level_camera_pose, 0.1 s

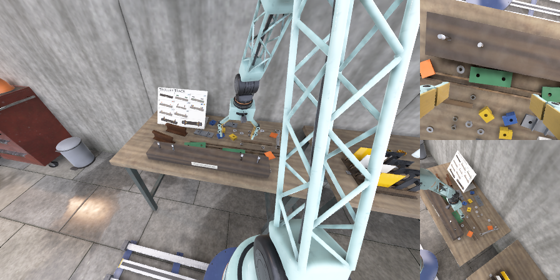R 162 552 655, 2 99 15, -99 0 13, 172. Base. Head -20 42. Camera 710, 0 66 75, 100 0 0
R540638414502599515401500513172 B500500500 E500500

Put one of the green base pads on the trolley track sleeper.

R540644414502599515401500513172
